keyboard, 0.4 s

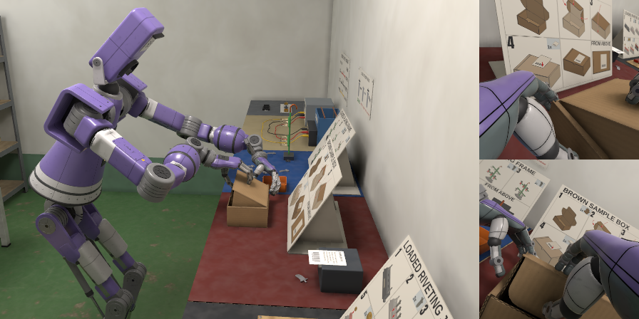R 3 653 1630, 40 91 9, 91 -40 -7, 51, tips 15 14 124, 21 79 125, 4 81 125, -12 79 122. L 85 709 1701, -34 67 -66, -89 0 46, 72, tips 15 -4 124, 21 -90 125, 4 -90 126, -12 -91 122. Base. Camera 1586, 0 33 94, 100 0 0

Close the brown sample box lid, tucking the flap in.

R> a3 f4 i1 j8 thumb 0 -8 1 index 0 3 0 middle 0 3 0 ring 0 2 0 L> x1
